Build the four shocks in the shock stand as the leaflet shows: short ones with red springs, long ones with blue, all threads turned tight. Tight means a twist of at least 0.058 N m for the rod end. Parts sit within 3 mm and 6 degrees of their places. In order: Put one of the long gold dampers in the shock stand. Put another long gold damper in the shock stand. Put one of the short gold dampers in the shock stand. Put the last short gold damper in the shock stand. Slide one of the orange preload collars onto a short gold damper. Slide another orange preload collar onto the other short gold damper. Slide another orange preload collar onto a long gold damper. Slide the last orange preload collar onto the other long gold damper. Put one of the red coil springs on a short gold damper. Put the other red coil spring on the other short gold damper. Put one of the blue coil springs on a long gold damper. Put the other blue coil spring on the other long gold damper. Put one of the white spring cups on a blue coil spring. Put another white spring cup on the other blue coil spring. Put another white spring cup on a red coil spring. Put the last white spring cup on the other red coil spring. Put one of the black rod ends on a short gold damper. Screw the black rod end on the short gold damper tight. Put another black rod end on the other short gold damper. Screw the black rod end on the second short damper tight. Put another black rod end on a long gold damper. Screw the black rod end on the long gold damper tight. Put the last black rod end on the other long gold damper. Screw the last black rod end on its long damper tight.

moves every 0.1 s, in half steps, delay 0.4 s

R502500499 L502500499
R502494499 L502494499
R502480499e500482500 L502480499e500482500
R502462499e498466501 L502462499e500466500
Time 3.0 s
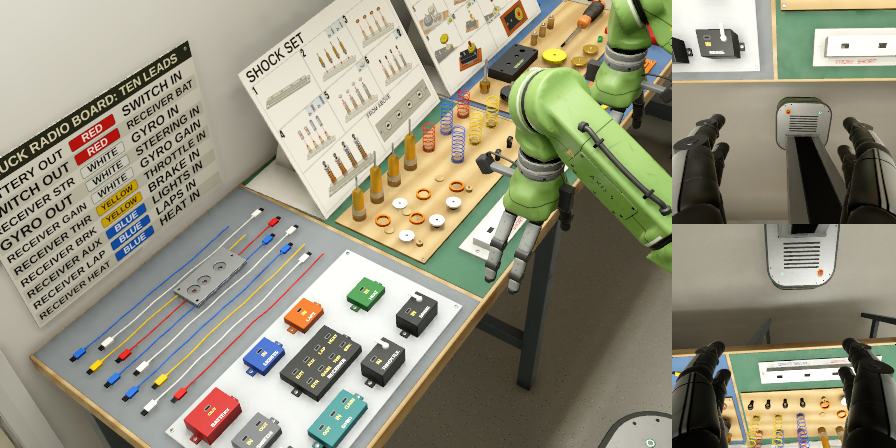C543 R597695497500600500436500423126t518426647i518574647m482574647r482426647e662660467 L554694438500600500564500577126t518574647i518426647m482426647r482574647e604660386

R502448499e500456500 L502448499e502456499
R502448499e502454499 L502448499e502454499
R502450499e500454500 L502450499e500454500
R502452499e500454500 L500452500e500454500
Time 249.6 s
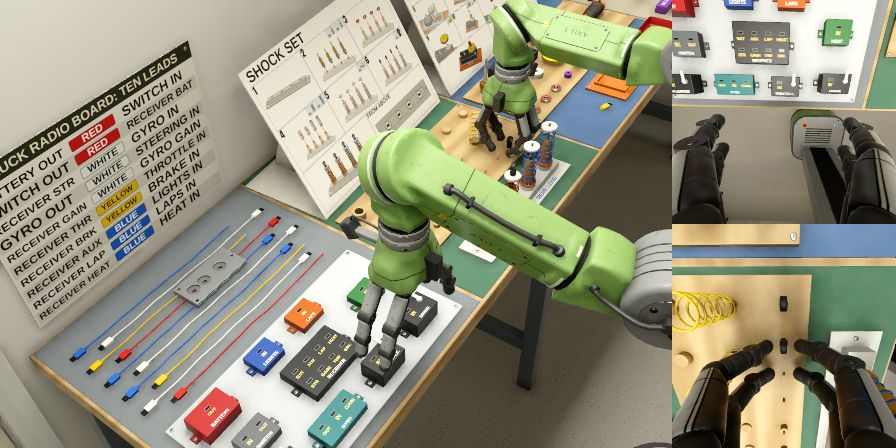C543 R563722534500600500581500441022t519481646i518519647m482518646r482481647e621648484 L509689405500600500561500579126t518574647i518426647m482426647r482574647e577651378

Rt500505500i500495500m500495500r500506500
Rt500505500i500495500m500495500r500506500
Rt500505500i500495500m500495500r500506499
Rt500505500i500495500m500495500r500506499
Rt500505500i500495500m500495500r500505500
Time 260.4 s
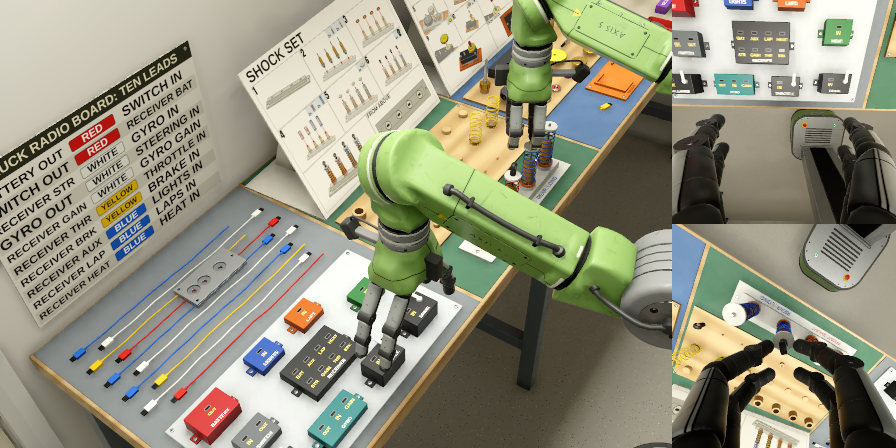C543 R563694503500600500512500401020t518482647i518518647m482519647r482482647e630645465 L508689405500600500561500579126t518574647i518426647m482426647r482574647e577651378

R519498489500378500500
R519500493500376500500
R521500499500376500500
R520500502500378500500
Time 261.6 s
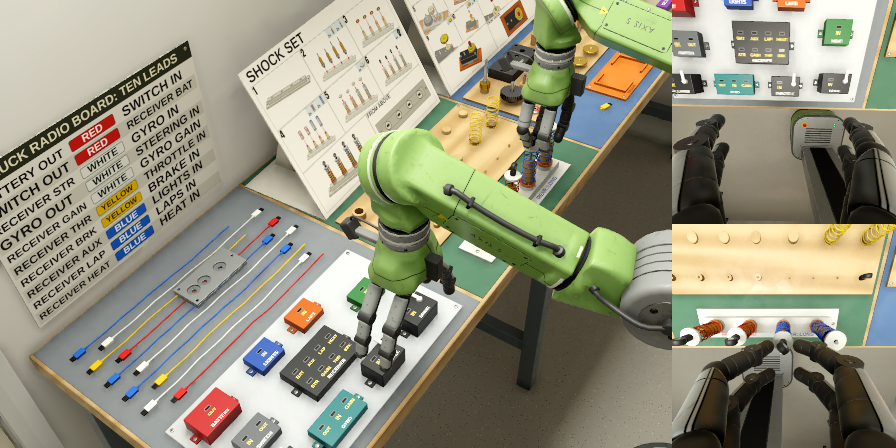C543 R572694502500600500540500591020t518482647i518518647m482519647r482482647e638640462 L509689405500600500561500579126t518574647i518426647m482426647r482574647e577651378

hold
hold
R503500498500502500500t500503500i500497500m500497500r500503500
Rt500505500i500495500m500495500r500505500
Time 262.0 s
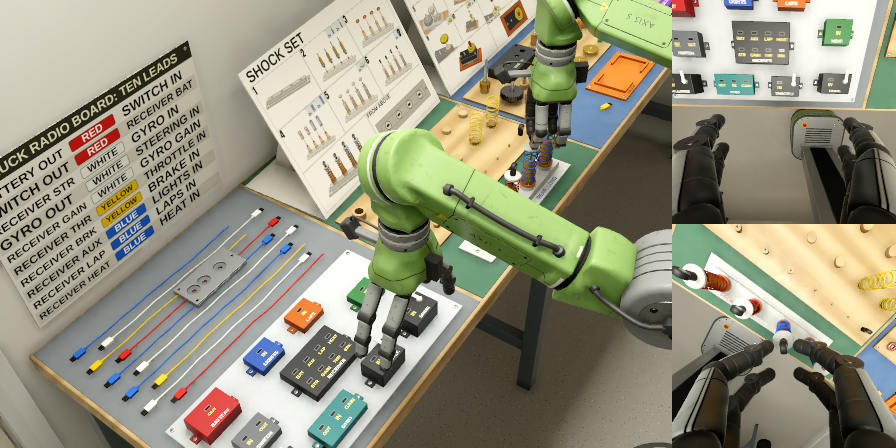C543 R572694503500600500499500600020t518482647i518518647m482519647r482482647e638639463 L508689405500600500561500579126t518574647i518426647m482426647r482574647e577651378

Rt500505500i500494500
Rt500505500i500494500m500495500r500505500
Rt500505500i500494500m500495500r500505500
Rt500505500i500494500m500495500r500505500
Rt500505500i500497500m500495500r500505500
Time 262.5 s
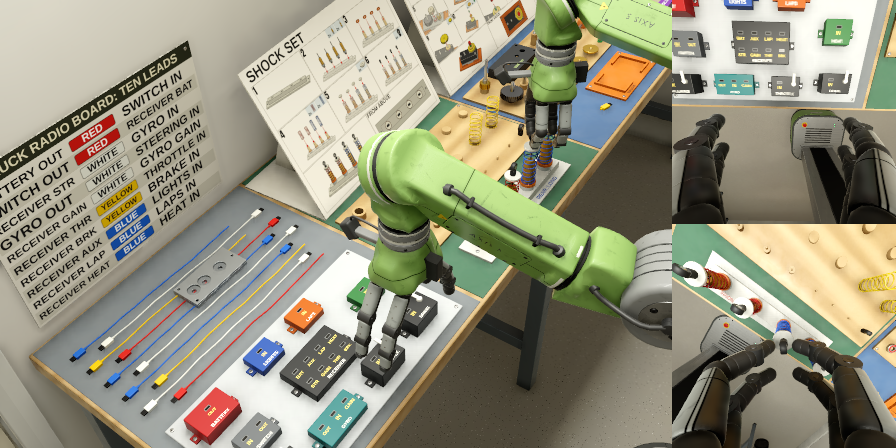C543 R572695503500600500500500600014t518485647i518515647m482516647r482485647e638639463 L508689405500600500561500579126t518574647i518426647m482426647r482574647e577651378

R502498499500506500500t500499500i500499499m500495500r500505500
R501500495500534500500t500499499m500495500r500505500
R500500488500568500500t500507497i500489496m500494497r500506497
R498500485500598500500t500517493i500478490m500483490r500517490
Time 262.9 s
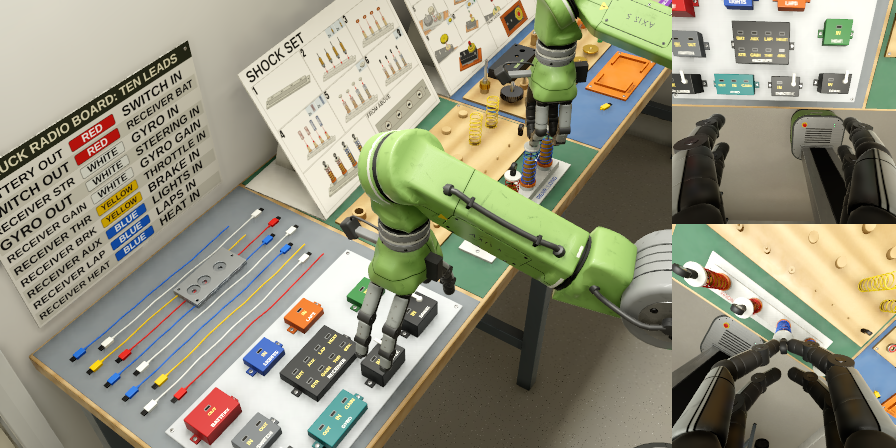C543 R572694503500600500500500600005t518490647i518510648m482510647r482490647e638639463 L508689405500600500561500579126t518574647i518426647m482426647r482574647e577651378

R492498484500616500500t500524488i500469482m500473482r500527482
R489498486500622500500t500524487i500467480m500472482r500528482
R487498487500622500500
R486498492500624500500
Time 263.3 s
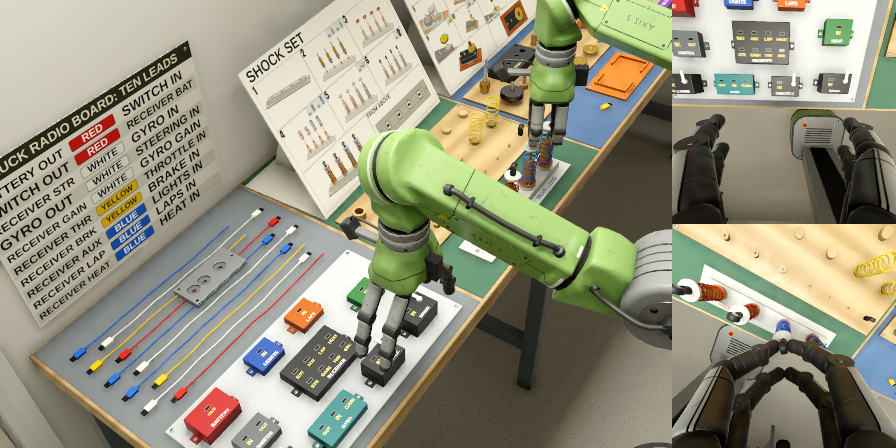C543 R572694502500600500531500595003t518490647i518509647m482506646r482494646e638641462 L508689405500600500561500579126t518574647i518426647m482426647r482574647e577651378

R485500495501624502500
R484500500501624502500
R483498503500622500500
R485498507500622500500
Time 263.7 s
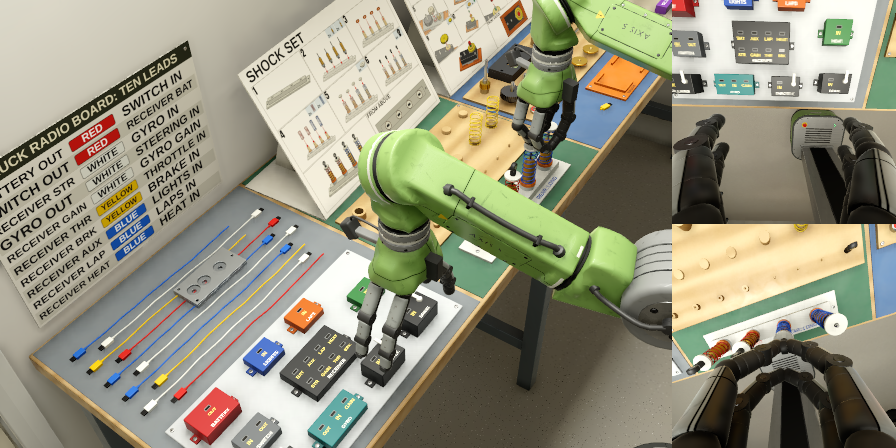C543 R570694499500600500592500539001t518492646i518509647m482505645r482495645e636645462 L508689405500600500561500579126t518574647i518426647m482426647r482574647e577651378

R487500510500624500500
R489500513500624500500
R493498516500622500500
R499498517501624502500
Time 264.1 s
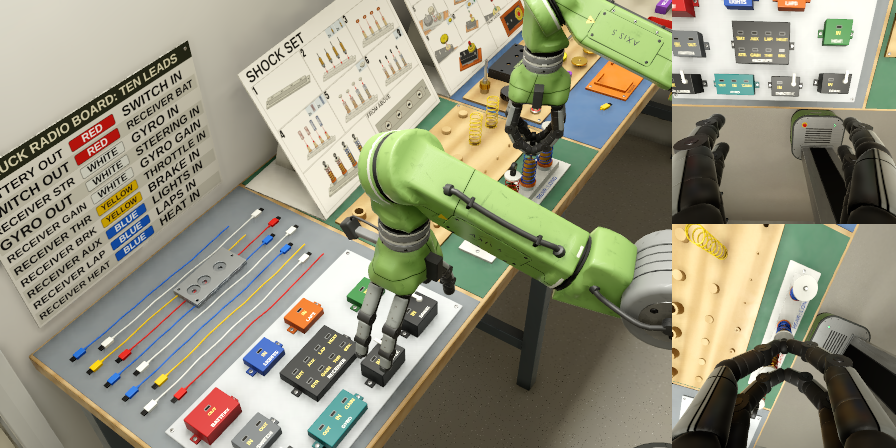C543 R566694499500600500589500454001t518492646i518509647m482505645r482495645e632649464 L509689405500600500561500579126t518574647i518426647m482426647r482574647e577651378

R503500520501624502500
R506500517500622500500
R510500517500622500500
R513500513500624500500
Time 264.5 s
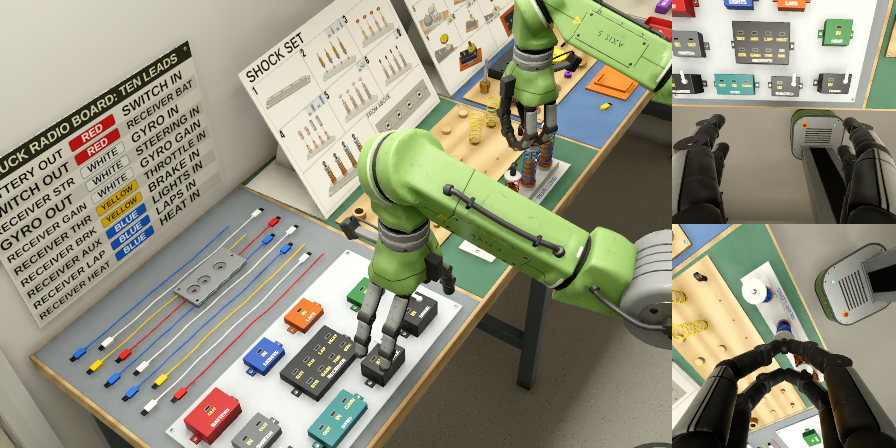C543 R563695502500600500522500402001t518492646i518509647m482505645r482495645e628652466 L508689405500600500561500579126t518574647i518426647m482426647r482574647e577651378

R516500511500624500500e501512506
R520500509500622500500e508504502
R522500505500622500500
R522500501500622500500
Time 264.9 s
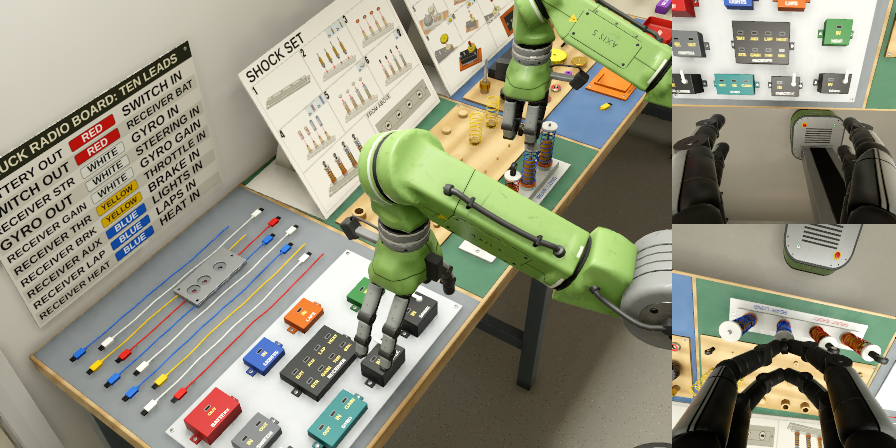C543 R564695506500600500439500420001t518492646i518509647m482505645r482495645e628655468 L508689405500600500561500579126t518574647i518426647m482426647r482574647e577651378

R520500497500624500500
R519500493500624500500
R517500490500622500500
R515500486500622500500
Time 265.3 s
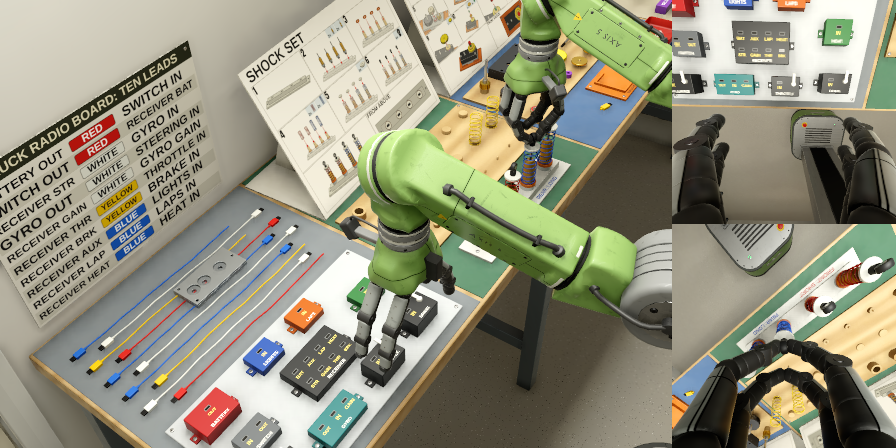C543 R568695508500600500400500495001t518492646i518509647m482505645r482495645e630657468 L508689405500600500561500579126t518574647i518426647m482426647r482574647e577651378

R511500484500620500500
R508500483500608500500
R505500485500588500500
R504500491500552500500
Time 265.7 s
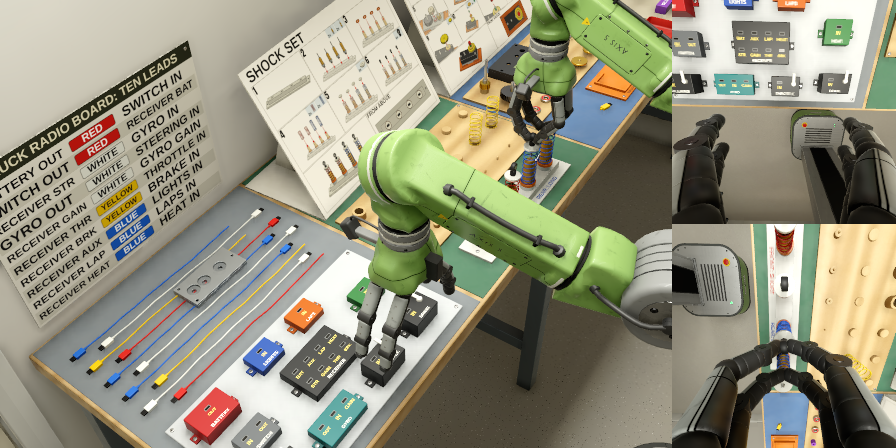C543 R571695506500600500432500573001t518492646i518509647m482505645r482495645e632660467 L508689405500600500561500579126t518574647i518426647m482426647r482574647e577651378

R502500496500520500500
hold
hold
Rt500517491i500475486m500479488r500521488
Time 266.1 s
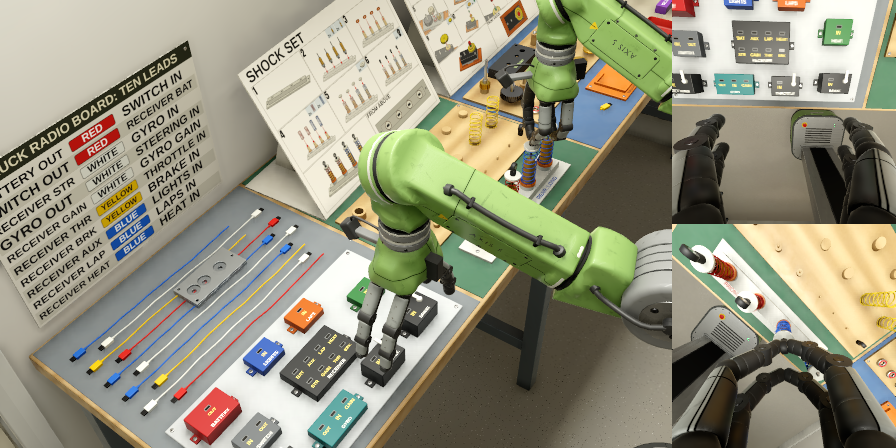C543 R572695503500600500496500600001t518492646i518509647m482505645r482495645e634661465 L509689405500600500561500579126t518574647i518426647m482426647r482574647e577651378

Rt500506498i500491497m500492497r500508497
Rt500499500i500501500m500501500r500499500
R503500501500494500500t500499500i500501500m500501500r500499500
R500500504499466498500t500498499i500501499m500501499r500499499
R499500510499430498500t500498499i500502499m500502499r500498499
R498500515500402500500t500495500i500505500m500505500r500494500
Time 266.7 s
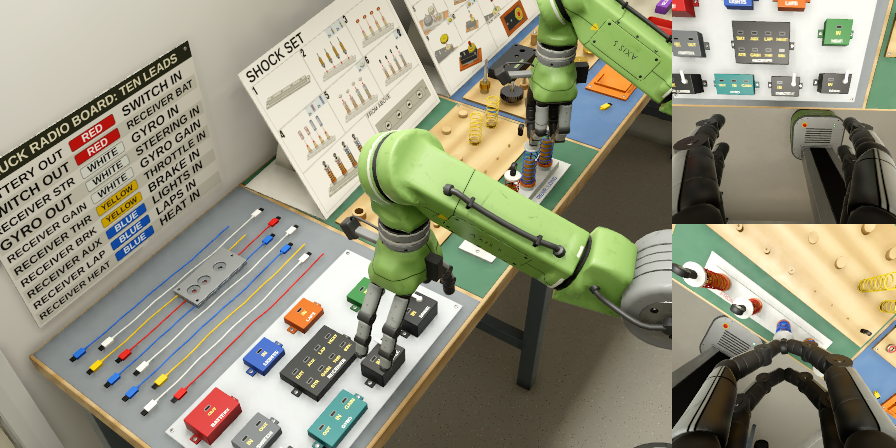C543 R572695503499600500499500600003t518491647i518510647m482506646r482494646e634660465 L509689405500600500561500579126t518574647i518426647m482426647r482574647e577651378

R495500515501386502500t500491500i500509500m500509501r500490501
R491498512501380502500t500493500i500507500m500509501
R487496510500376500500t500497500i500504500r500494501
R486496508500376500500i500501500
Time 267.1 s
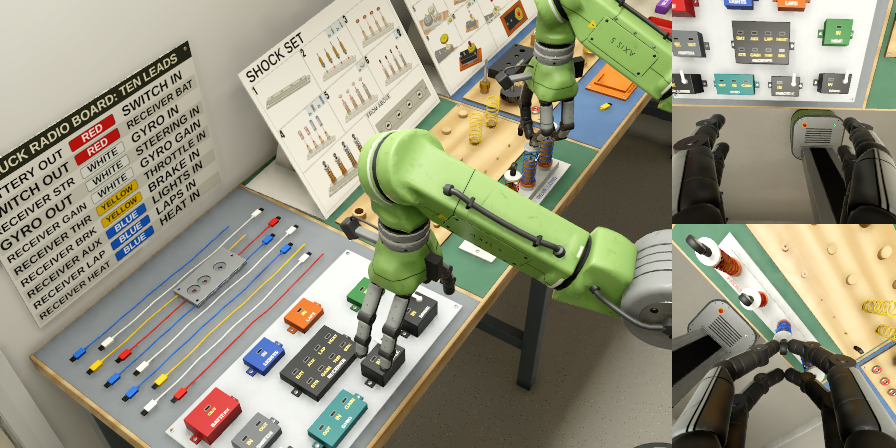C543 R572695505500600500458500591009t518488646i518513646m482509645r482491645e633659466 L508689405500600500561500579126t518574647i518426647m482426647r482574647e577651378

R484498505500378500500r500498500
R483500499501378502500m500501500
R484498496501376502500r500499500
R486498492501376502500
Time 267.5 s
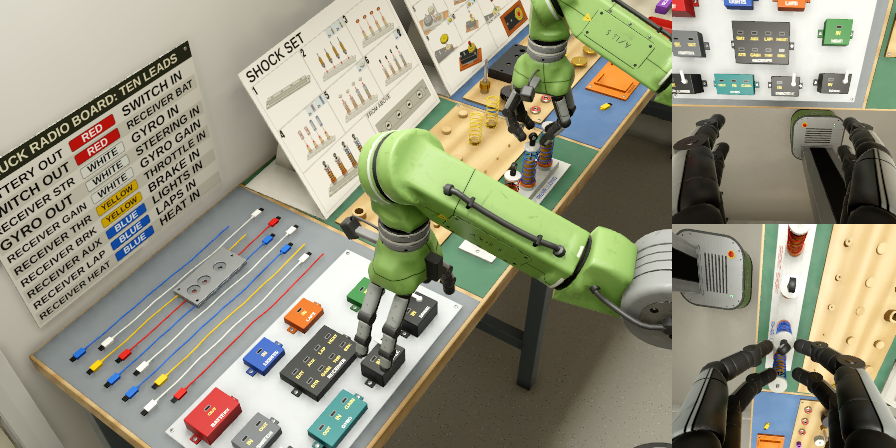C543 R569695508500600500404500527021t518481646i518519647m482517646r482483646e631655468 L509689405500600500561500579126t518574647i518426647m482426647r482574647e577651378

R488498488500378500500
R491498485500378500500
R494498483500378500500
R497498480501378502500
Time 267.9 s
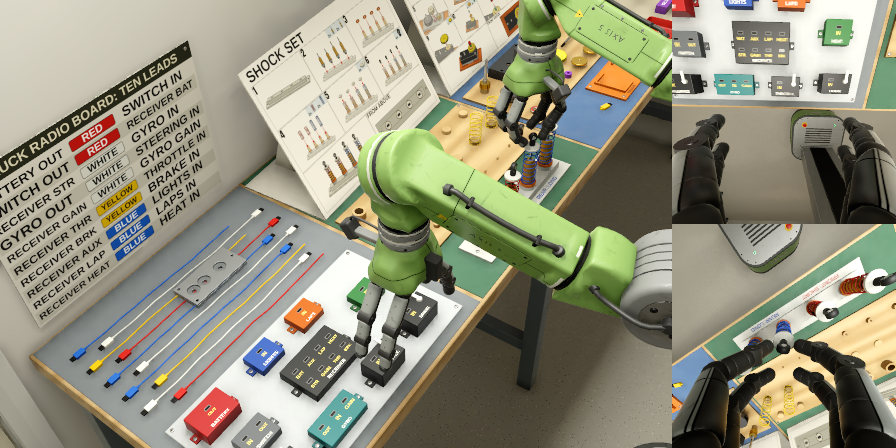C543 R565695507500600500418500443021t518482646i518519647m482518646r482482646e629651468 L508689405500600500561500579126t518574647i518426647m482426647r482574647e577651378

R500498481501378502500
R505498481500376500500
R510500482500376500500
R513500483500378500500
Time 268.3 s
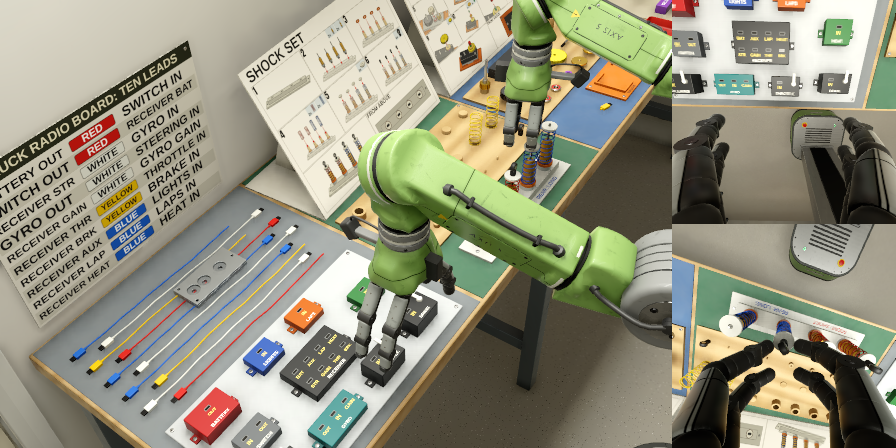C543 R564695504500600500490500401021t518482646i518519647m482518646r482482646e629648466 L508689405500600500561500579126t518574647i518426647m482426647r482574647e577651378

R515498486500378500500
R518498491500378500500
R520498495500378500500
R521500499500378500500
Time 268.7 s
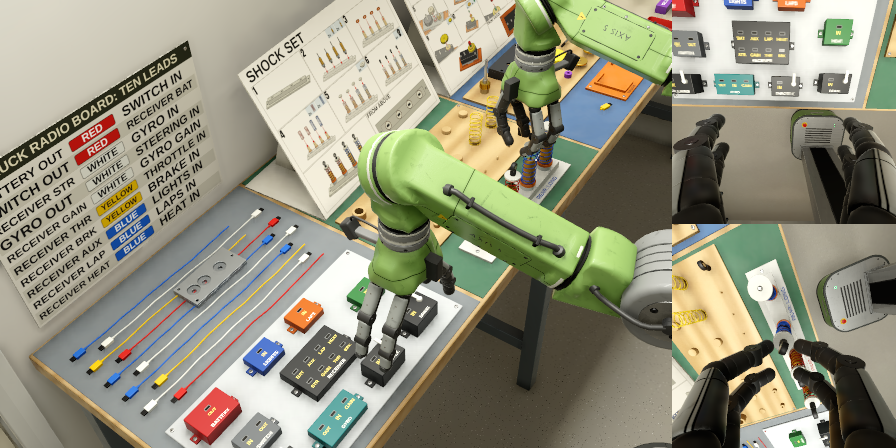C543 R565695500500600500570500428021t518482646i518519647m482518646r482482646e632645464 L508689405500600500561500579126t518574647i518426647m482426647r482574647e577651378

R522500501500376500500
R519500505500376500500
R519498507500376500500e509496499
R514498512500378500500e505502504
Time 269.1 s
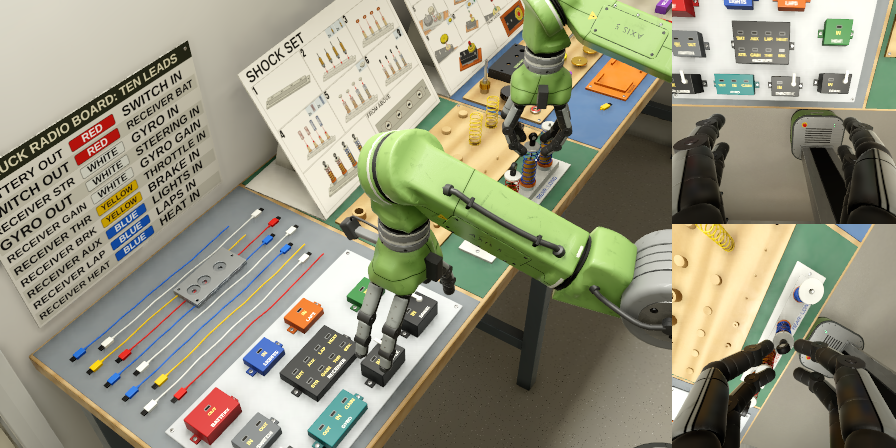C543 R568695499500600500600500507021t518482646i518519647m482518646r482482646e635642462 L508689405500600500561500579126t518574647i518426647m482426647r482574647e577651378

R514500515500380500500
R508498516500392500500e499494505
R506500513500410500500e497496507
R502498508500446500500e498498504
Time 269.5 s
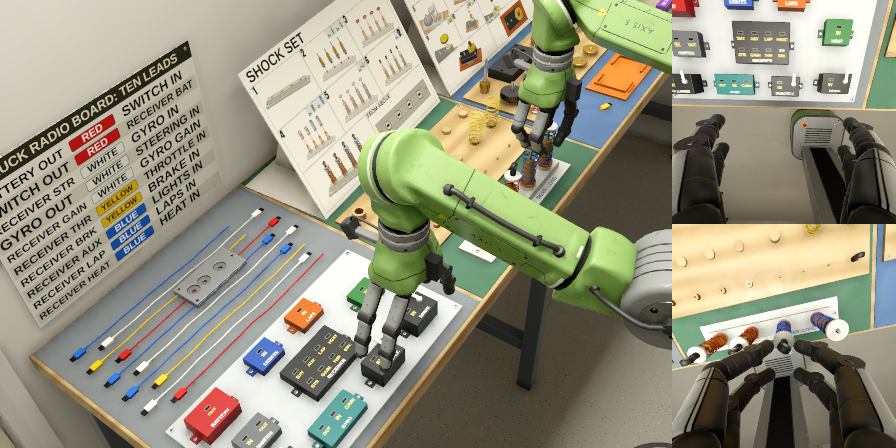C543 R572695501500600500559500581021t518482646i518519647m482518646r482482646e638641462 L509689405500600500561500579126t518574647i518426647m482426647r482574647e577651378

hold
hold
hold
Rt500505500i500495500m500496500r500504500
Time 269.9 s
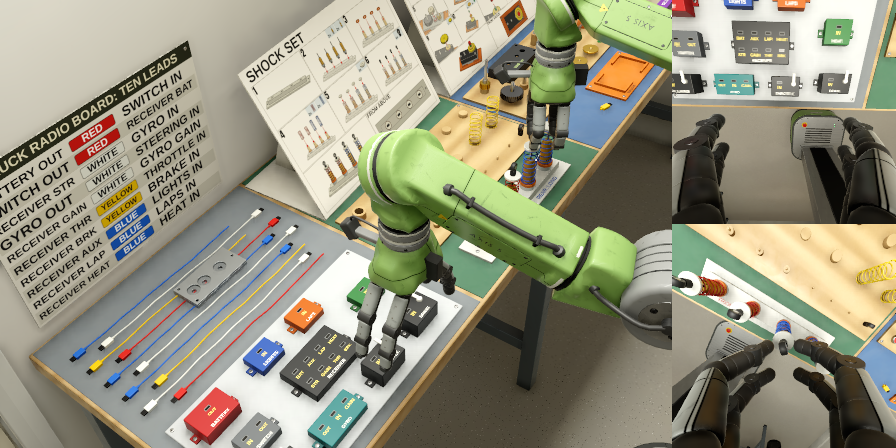C543 R572695503500600500501500600021t518482646i518519647m482518646r482482646e638639463 L508689405500600500561500579126t518574647i518426647m482426647r482574647e577651378

hold
Rt500505500i500495500r500504500
Rt500505500i500495500m500496500r500504500
Rt500505500i500495500m500496500r500504500
Rt500505500i500495500r500504500
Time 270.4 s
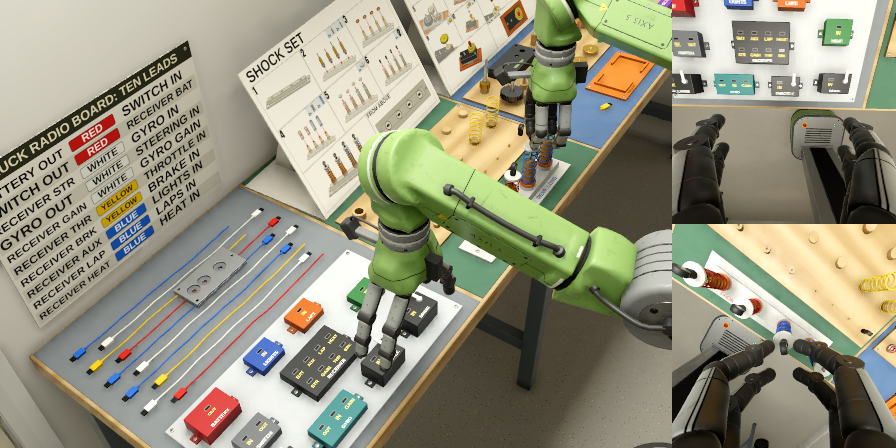C543 R572695503500600500499500600014t518485646i518516647m482516646r482484646e638639463 L508689405500600500561500579126t518574647i518426647m482426647r482574647e577651378

Rt500501500i500498500m500496500r500505500
R503498498500506500500t500499499i500500499m500496500
R501500495500534500500i500500499m500496500r500505500
R500500488500570500500m500496500r500505500
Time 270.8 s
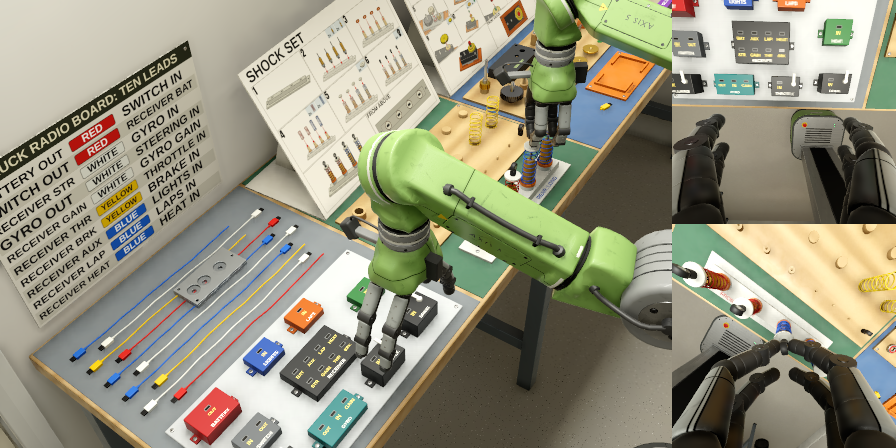C543 R572695503500600500499500600005t518490647i518512647m482512646r482488646e638639463 L508689405500600500561500579126t518574647i518426647m482426647r482574647e577651378

R496498486500598500500m500496500
R494498483500614500500t500503499i500494498m500495498r500505498
R491498485500622500500t500512495i500482492m500483491r500517491
R487500487501624502500t500520490i500471484m500473483r500527482
